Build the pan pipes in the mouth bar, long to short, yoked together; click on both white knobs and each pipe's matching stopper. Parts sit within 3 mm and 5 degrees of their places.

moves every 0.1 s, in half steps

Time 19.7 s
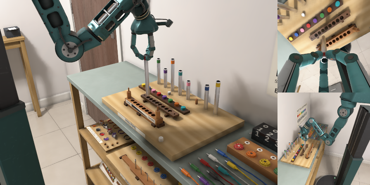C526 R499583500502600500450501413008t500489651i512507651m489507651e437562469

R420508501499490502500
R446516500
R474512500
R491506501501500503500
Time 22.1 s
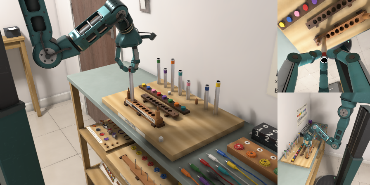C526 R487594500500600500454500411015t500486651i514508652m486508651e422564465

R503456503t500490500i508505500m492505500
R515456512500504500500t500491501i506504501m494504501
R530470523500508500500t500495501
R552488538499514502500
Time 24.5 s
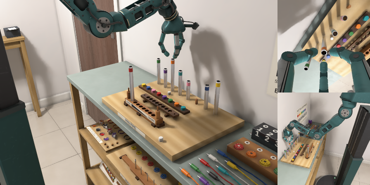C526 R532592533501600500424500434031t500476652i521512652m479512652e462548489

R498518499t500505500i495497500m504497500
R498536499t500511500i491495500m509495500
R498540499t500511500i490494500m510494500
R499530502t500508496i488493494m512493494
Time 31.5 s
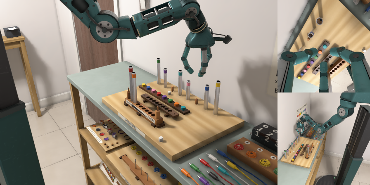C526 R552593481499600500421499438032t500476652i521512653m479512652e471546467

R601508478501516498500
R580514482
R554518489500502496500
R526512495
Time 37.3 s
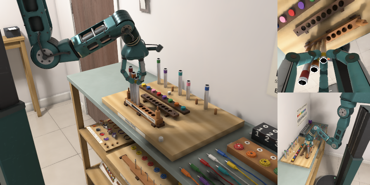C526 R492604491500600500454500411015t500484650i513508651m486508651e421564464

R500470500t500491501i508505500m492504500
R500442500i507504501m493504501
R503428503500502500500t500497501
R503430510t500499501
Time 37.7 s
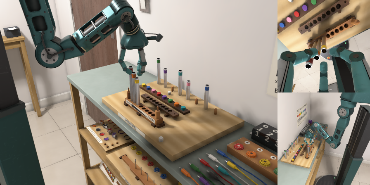C526 R492592492501600500454500411031t500476652i521512652m479512652e425564465

R508446529500504500500
R517468550499506502500
R526486575499508502500
R533498595500508500500
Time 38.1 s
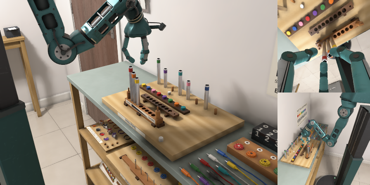C526 R496586503500600500450500414032t500476652i521512652m479512652e433563469

R536508605500510500500
R539512608501510498500
R541516607501510498500
R542520605503510499500
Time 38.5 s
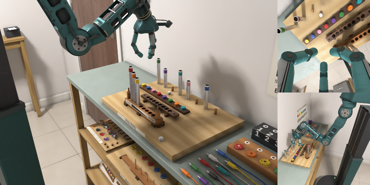C526 R505589525500600499444499417032t500476652i521512652m479512652e443559478

R543524603503510499500
R544526601503510499500
R543526599501510498500
R539524591501508498500
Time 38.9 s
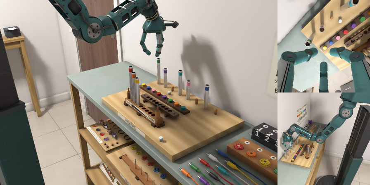C526 R512593544499600499439499421032t500476652i521512652m479512652e452553491

R530526570
R521528545
R512520520
R505508504
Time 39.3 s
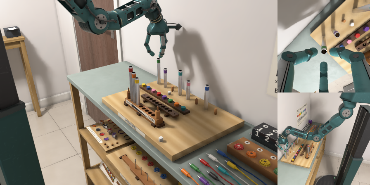C526 R517598555500600499437499422032t500476652i521512652m479512652e457547498

hold
hold
hold
hold
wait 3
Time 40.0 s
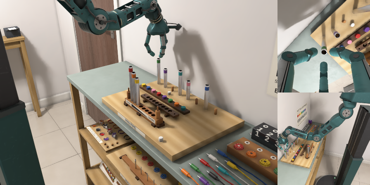C526 R517598555500600500437500422032t500476652i521512652m479512652e457547498

R500518500t500505500i496498500m504498500
R500536500t500511500i491495500m508495500
R500542500t500512500i490494500m509495500
R500532500t500504498i495497498m504498498
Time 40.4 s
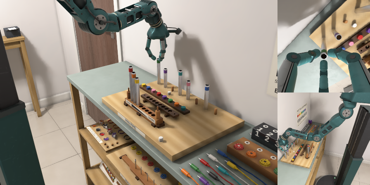C526 R517604554500600499437500422016t500485653i514508653m485509652e456547497

R500518500t500515492i481489488m519489489
Rt500526483i468482474m532482475
Rt500533476i462478463m539478464
Rt500532477
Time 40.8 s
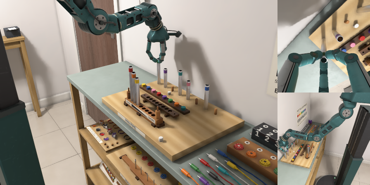C526 R517606554500600500437500422009t500488650i511506650m488507650e456547497

Ri463478464m537478465
R500496500
R500474500
R499454497
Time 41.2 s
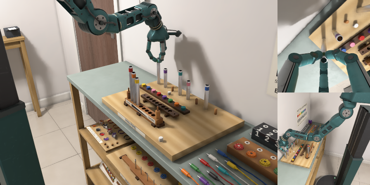C526 R517605554500600500437500422008t500488650i511506650m488507650e456547497

R498450488
R496464473500498500500
R494478446500496500500
R488486422500492500500
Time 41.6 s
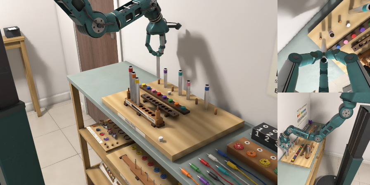C526 R516596549501600500438501421008t500488650i511506650m488507650e455550494

R485492402499492502500
R483494390499490502500
R485498386499490502500
R483498386499490502500
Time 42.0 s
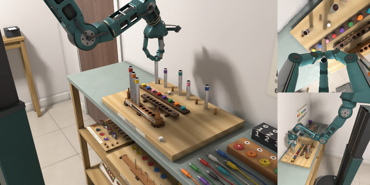C526 R513595527501600500444501417008t500488650i511506650m488507650e448557481

R482498388497490501500
R482496388498490499500
R475496389500490500500
R465498393499490502500
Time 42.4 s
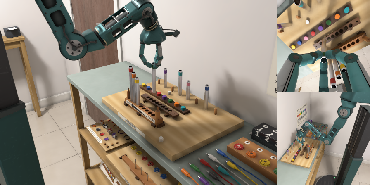C526 R509594504501600501450501413008t500488650i511506650m488507650e440561470

R450498409497492501500
R442500430497494501500
R447508455
R461516474
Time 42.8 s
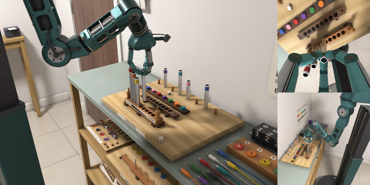C526 R498595489501600500454501411008t500488650i511506650m488507650e429564465

R481514488
R495506496
hold
Ri463478465m537478465
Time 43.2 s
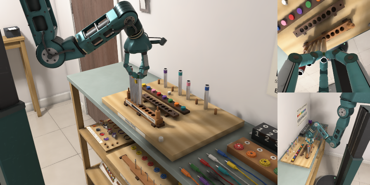C526 R495596487500600500454500411008t500488650i511506650m488507650e426564464

hold
hold
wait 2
R500500500
R498500499
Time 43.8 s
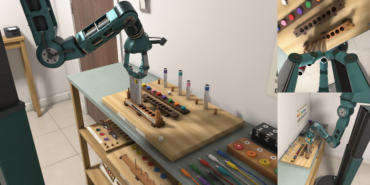C526 R495596487500600500454500411008t500488650i511506650m488507650e426564464

hold
hold
hold
R502506501
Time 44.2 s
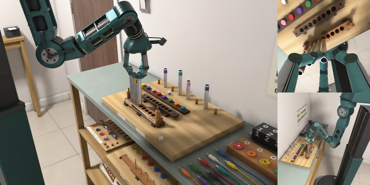C526 R495596487500600500454500411008t500488650i511506650m488507650e426564464

R504514501
R502516501
R500514500
R500514500
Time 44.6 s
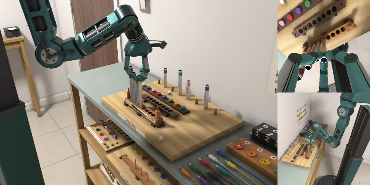C526 R495600487500600500454500411008t500488650i511506650m488507650e425564464

R500512500
R500508500
hold
R500500500i464478465m537477465
Ri464478465m537477465
R500502500t500525484i471482476m530481476
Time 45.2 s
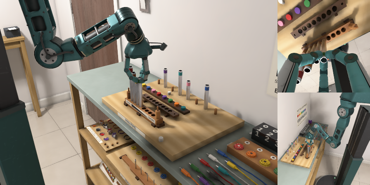C526 R495601487500600500454500411008t500488650i511506650m489507650e425564464

R498516499t500509496i489493494m511493494
R498530499t500499500i500500501m499500500
R498524499t500499500i501500500
R500510500t500499499i501501499m499501499
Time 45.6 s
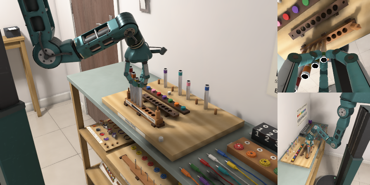C526 R495605487500600500454500411013t500486651i512507652m486508651e423564464

Rt500498499i501501499m499501499
R500498500t500494500i505503500m495503500
R500474500t500491501i508504501m493504501
R502452501
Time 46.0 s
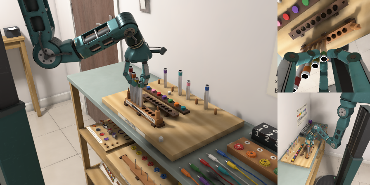C526 R495605487500600500454500411019t500482651i515509651m484509650e424564464

R509446506500502500500t500496501m497502501
R516456513500506500500i502501501m499501501
R534472529500510500500t500499501
R550490541500514500500
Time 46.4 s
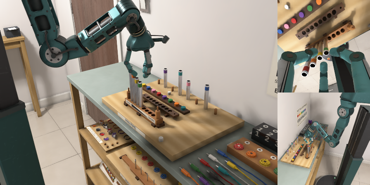C526 R499594490501600500450500413031t500476652i521512652m479512652e430564465

R567504554500518500500
R576510563500522500500
R581510567500522500500
R581510567501522498500
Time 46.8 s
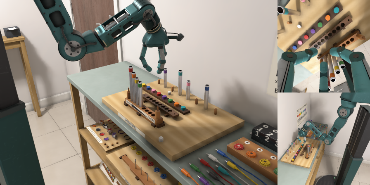C526 R512596500500600499440499420032t500476653i521512653m479512652e443560471

R581510567501522498500
R579512566501522498500
R576512563501520498500
R568512555501516498500
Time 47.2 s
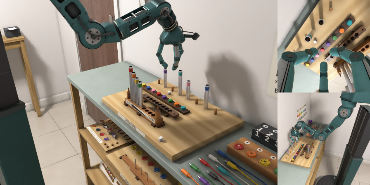C526 R530598515499600499427499431032t500476653i521512653m479512652e458553479

R552516542
R534520529
R516516513
hold
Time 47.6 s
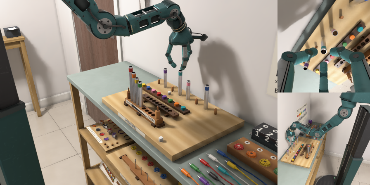C526 R538602522499600499425499434032t500476653i521512653m479512652e465547484

R500500500501502498500
hold
hold
R501520498t500503500i497498500m502499500
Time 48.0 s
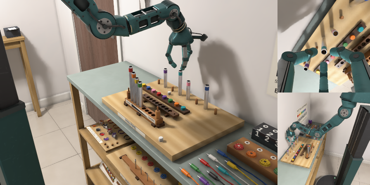C526 R538602522500600499424500435032t500476653i521512653m479512652e465548484

R501536498t500509500i493496500m507496500
R498540499t500512500i490494500m510494500
R500532500t500504499i495497498m504498499
R498518499t500515492i480489488m518489489
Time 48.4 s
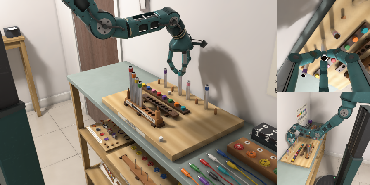C526 R538609522500600499424500435014t500485653i514508653m486508652e465548484

R498506499t500505498i494497497m505497497
Rt500518491i480489488m520488488
Rt500529482i467481473m533481473
Rt500534475i461478463m539477463
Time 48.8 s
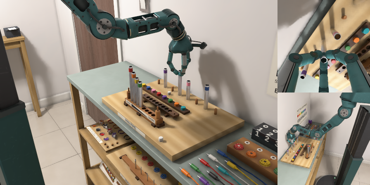C526 R538610522500600499424500435009t500487651i511506651m488507651e464548484

R500496500
R500476500
R500456500
R494452493500498500500
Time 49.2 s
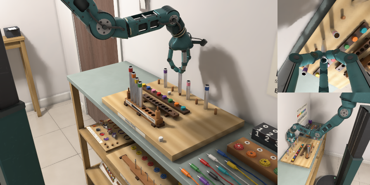C526 R538605522500600500424500435008t500488651i511506651m489507650e464548484

R484462485500494500500
R469476470500490500500
R454484454500486500500
R438492439499482502500
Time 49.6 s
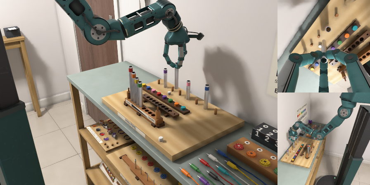C526 R532599516501600500429501430008t500488651i511506651m489507650e458552480

R429494429499478502500
R424496427499476502500
R423496424499476502500
R424496425499478502500
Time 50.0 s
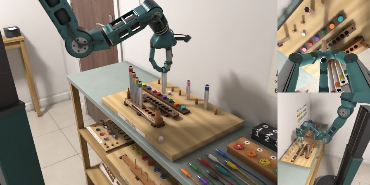C526 R517598501501600500441500419008t500488651i511506651m489507650e445560471

R426496425499478502500
R429498431499480502500
R435502437499484502500
R450510452499490502500
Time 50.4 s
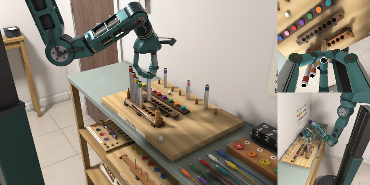C526 R502597487501600500453501412008t500488651i511506651m489507650e432563465

R468514468
R485512483
hold
hold
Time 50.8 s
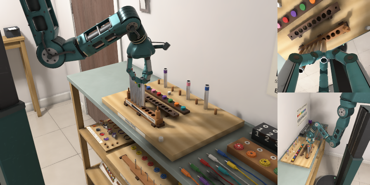C526 R498599482501600500454500411008t500488651i511506651m489507650e427564464

hold
hold
R502506501
R502514501i463478465m537477464
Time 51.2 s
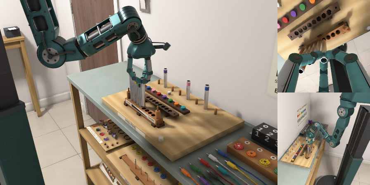C526 R498600483500600500454500411008t500488651i511506651m489507650e427564464

R501518503
R499516502
R500514500
R500512500
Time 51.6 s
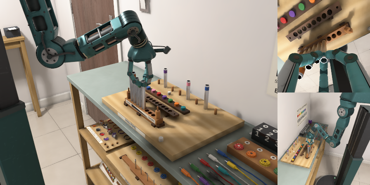C526 R498603483500600500454500411008t500488651i511506651m489507650e427564464

hold
R500502500
hold
hold
R498518499t500518489i478487485m522487485
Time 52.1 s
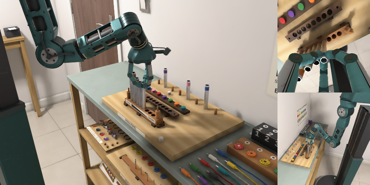C526 R498604483500600500454500411008t500488651i511506651m489507650e426564464

R499532497t500499500i499500500m501500500
R499526497i501500500m499500500
Rt500499500i501501500m499501500
Rt500499499i501501499m499501499
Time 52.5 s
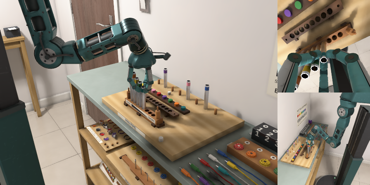C526 R498609482500600500454500411014t500485652i513508651m486508651e425564464

R500496500t500498499i501501499m499501499
R500472500t500491500i507504500m493504500
R502448501t500491501i508504501m492504501
R514444503500504500500m494503501
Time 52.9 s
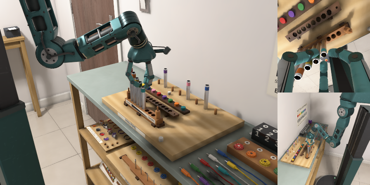C526 R499602483501600500454500411028t500477652i519511651m480511651e426564464

R528456505500508500500i503502501m498501501
R553476506500512500500m499500501
R577494507499514502500
R597506511499518502500
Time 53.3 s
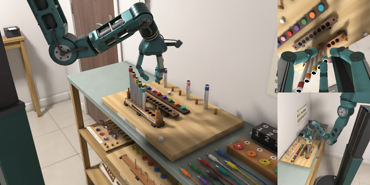C526 R511598484500600499446499416032t500476652i521512652m479512652e437562465

R607508512500520500500
R611510514501522498500
R611510512501522498500
R611510512501522498500
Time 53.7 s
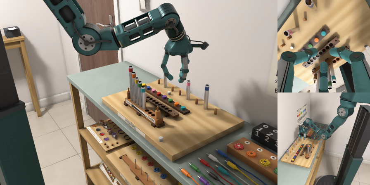C526 R534600486499600500434499425032t500476652i521512652m479512652e456556467

R610510511501520498500
R607510512499518497500
R599512511500516496500
R576516509501510496500
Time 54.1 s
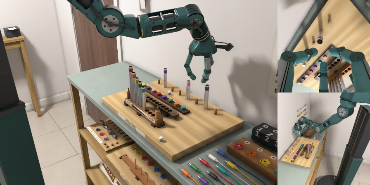C526 R555602488499600500425499434032t500476652i521512652m479512652e474543470

R550520505
R523514503
R506506500
hold
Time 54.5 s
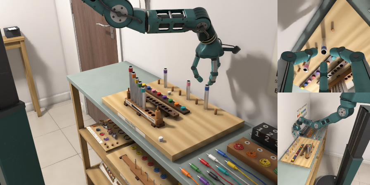C526 R559605489500600500425500434032t500476652i521512652m479512652e481536470

hold
R500518500t500502500i498499500m502499500
R500536500t500507500i493496500m507496500
R500540500t500511500i490494500m510494500
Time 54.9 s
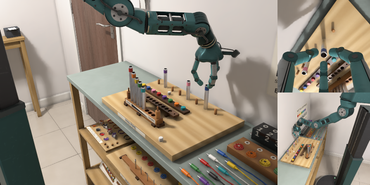C526 R559609489500600500425500434024t500480652i518510652m482510653e482535470

R500532500t500506500i495497500m505497500
R500518500t500509496i488493494m513493493
Rt500521488i474485481m527484480
Rt500531478i463478465m538478465
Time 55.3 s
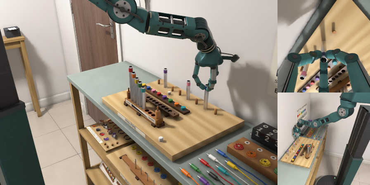C526 R559613489500600500425500434009t500487651i511507651m489506651e484533471

Rt500532477i462478463m538478463
Rm537478464
R500496500
R500476500
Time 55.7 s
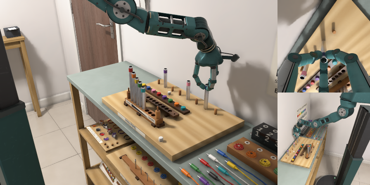C526 R559612489500600500425500434008t500487650i511506650m489506650e484533471

R498456499
R488452497500498500500
R474462496499496502500
R452476492499490502500
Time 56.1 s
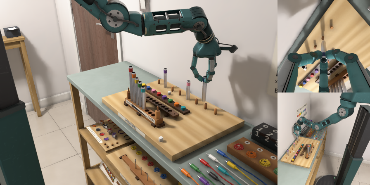C526 R556603488500600500426500433008t500487650i511506650m489506650e478539470

R431486485500486500500
R409494481500482500500
R396494480500478500500
R390496480499476502500
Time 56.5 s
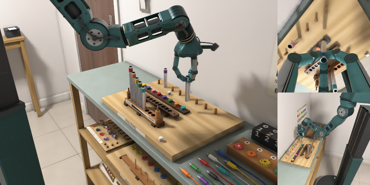C526 R537601485501600500436501423008t500487650i511506650m489506650e462552467

R390496480499476502500
R392498481499478502500
R392498481499478502500
R396498480499480502500
